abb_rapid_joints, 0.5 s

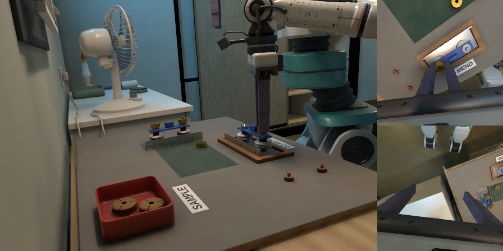R joints 131 10 -94 85 -50 97 -104, 372 8 353, 0 0 -100, 0 100 0, 128. L joints -54 64 61 130 81 -103 -158, 246 464 87, 0 0 -100, 9 -100 0, 25. Torso joints 316. Base. Camera 295 1189 273, 17 -95 -24, -98 -16 -8
T_ROB_R: MoveAbsJ [131.0,10.1,-94.0,84.6,-50.1,97.0,-104.4], vmax, fine, tool0;
T_ROB_R: g_MoveTo 128.0;
T_ROB_L: MoveAbsJ [-53.8,64.1,61.1,129.5,80.9,-102.8,-158.4], vmax, fine, tool0;
T_ROB_L: g_MoveTo 24.9;
Set_torso [316.2];
Set_base [0.0,0.0,0.0];

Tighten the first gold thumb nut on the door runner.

T_ROB_L: g_MoveTo 39.9;
Set_base [-0.1,0.0,0.0];
